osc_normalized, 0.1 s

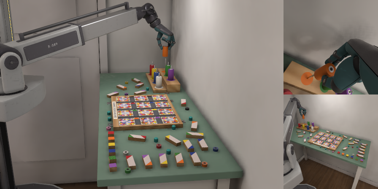R 644 652 189, -1 -1 -100, 99 14 -1, 25, tips 15 26 122, 24 65 123, 6 68 122, -8 29 66, -17 31 58. Base. Camera 814 -1173 557, -16 93 -34, 99 17 0

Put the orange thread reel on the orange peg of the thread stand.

[0.002, 0.004, -0.002, 0.000, 0.000, 0.000, 0.78, 0.003, 0.011, -0.006, -0.001, -0.006, 0.000, 0.000, 0.000, 0.000, 0.000, 0.000, 0.000, 0.000, 0.000, 0.000, 0.000, 0.000, 0.000]
